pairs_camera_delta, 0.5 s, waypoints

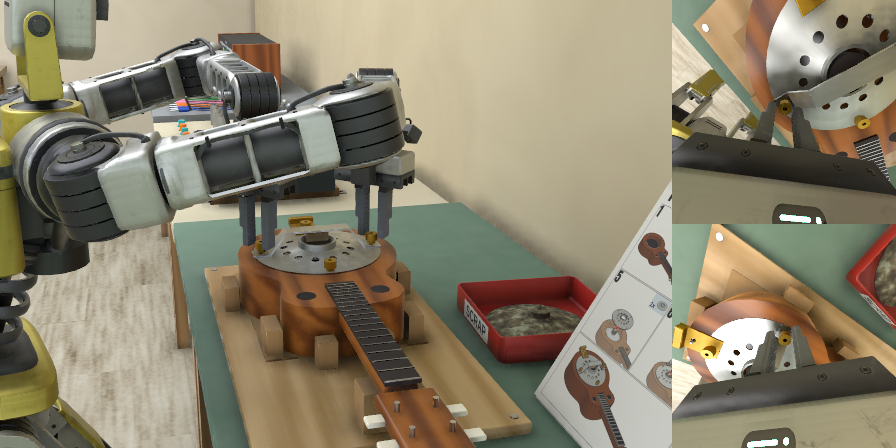R 57 6 1220, 0 95 31, 86 16 -49, 23. L -113 21 1172, 0 95 31, 86 16 -49, 23. Base. Camera 485, 0 -95 -31

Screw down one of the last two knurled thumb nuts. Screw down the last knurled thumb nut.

R: position x=+3 y=+2 z=-5 rotation rx=-0.1 ry=+52.5 rz=+17.2 grip=-23 | L: position x=-3 y=-1 z=+5 rotation rx=-0.1 ry=+52.4 rz=+17.2 grip=-23 | base forward=+0 left=+0 turn_left=+0.0
